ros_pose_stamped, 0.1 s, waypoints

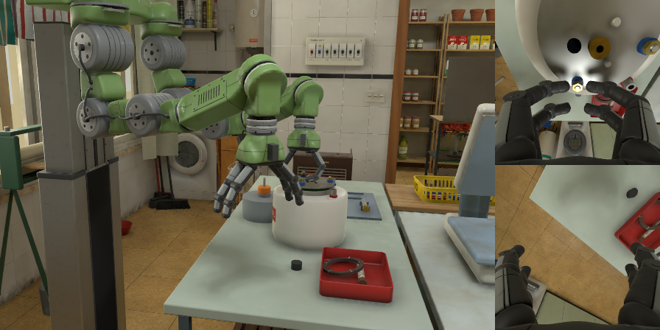R 506 -376 229, 0 1 -100, 76 66 0, 126, tips 19 -85 140, 18 85 140, -18 85 140, -18 -85 140. L 563 -4 188, 0 -19 -98, 100 -1 0, 21, tips 19 19 131, 18 -18 131, -18 -18 131, -18 18 130. Base. Camera 646 -1235 503, -19 96 -21, 98 19 1
right_pose: {position: {x: 0.5061, y: -0.3761, z: 0.2286}, orientation: {x: -0.415, y: -0.910, z: -0.002, w: 0.003}}
right_gripper: {position: 0.1261}
right_thumb: {thumb_x: 0.0186, thumb_y: -0.0852, thumb_z: 0.1398}
right_index: {index_x: 0.0184, index_y: 0.0848, index_z: 0.1398}
right_middle: {middle_x: -0.0184, middle_y: 0.0851, middle_z: 0.1398}
right_ring: {ring_x: -0.0184, ring_y: -0.0852, ring_z: 0.1397}
left_pose: {position: {x: 0.5632, y: -0.0038, z: 0.1877}, orientation: {x: 0.707, y: 0.701, z: -0.067, w: 0.066}}
left_gripper: {position: 0.0210}
left_thumb: {thumb_x: 0.0189, thumb_y: 0.0186, thumb_z: 0.1311}
left_index: {index_x: 0.0184, index_y: -0.0184, index_z: 0.1306}
left_middle: {middle_x: -0.0184, middle_y: -0.0176, middle_z: 0.1306}
left_ring: {ring_x: -0.0184, ring_y: 0.0180, ring_z: 0.1303}
base: {forward: 0.0000, left: 0.0000, turn_left: 0.000}

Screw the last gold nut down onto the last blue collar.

right_pose: {position: {x: 0.5065, y: -0.3761, z: 0.2282}, orientation: {x: -0.413, y: -0.911, z: -0.001, w: -0.001}}
right_thumb: {thumb_x: 0.0186, thumb_y: -0.0847, thumb_z: 0.1398}
right_index: {index_x: 0.0184, index_y: 0.0850, index_z: 0.1399}
right_middle: {middle_x: -0.0184, middle_y: 0.0849, middle_z: 0.1398}
right_ring: {ring_x: -0.0184, ring_y: -0.0848, ring_z: 0.1402}
left_pose: {position: {x: 0.5762, y: 0.0028, z: 0.1877}, orientation: {x: 0.335, y: 0.937, z: -0.032, w: 0.089}}
left_gripper: {position: 0.0211}
left_thumb: {thumb_x: 0.0189, thumb_y: 0.0185, thumb_z: 0.1311}
left_index: {index_x: 0.0184, index_y: -0.0189, index_z: 0.1306}
left_middle: {middle_x: -0.0184, middle_y: -0.0171, middle_z: 0.1301}
left_ring: {ring_x: -0.0184, ring_y: 0.0180, ring_z: 0.1302}
base: {forward: 0.0006, left: -0.0006, turn_left: 0.001}
